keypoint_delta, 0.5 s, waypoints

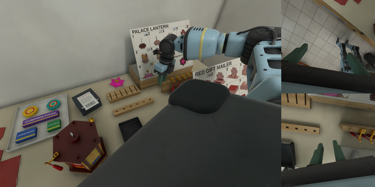R 118 463 541, -3 100 0, 70 2 71, 28. L -436 250 -214, -1 100 0, 71 0 71, 110. Base. Head -45 46. Camera 1397, 0 72 69, 100 0 0

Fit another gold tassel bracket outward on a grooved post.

R580525580492500519511499491 L500500500 B500500500
